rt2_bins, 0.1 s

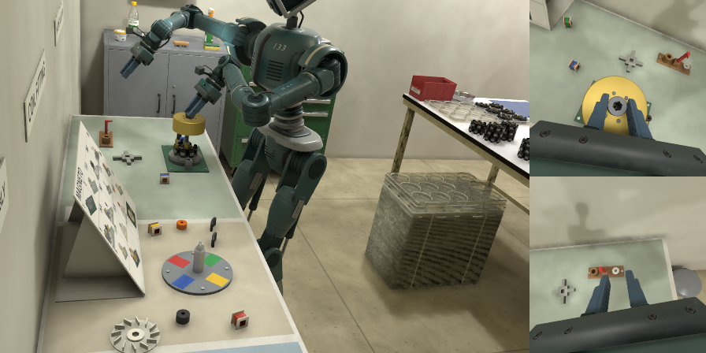R 479 -372 1086, 59 -15 -79, -23 -97 1, 26. L 385 -53 1035, 59 -13 -80, -21 -98 0, 30. Base. Camera 1313 1437 1649, -60 -68 -42, -78 61 14

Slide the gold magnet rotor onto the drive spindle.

0 128 128 128 128 128 128 194 129 127 123 127 128 128 255 128 128 128
